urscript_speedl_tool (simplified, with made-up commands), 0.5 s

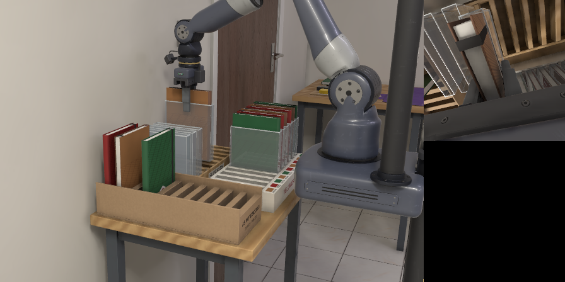R -63 337 1540, 0 100 0, 41 0 91, 23. Base. Camera 564, 0 28 96, 100 -2 0

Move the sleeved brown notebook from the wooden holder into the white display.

speedl(in_tool([-0.257, 0.003, -0.003, 0.00, 0.00, 0.00]), a=5)
rq_move(207)
set_base([0.000, 0.000, 0.000])
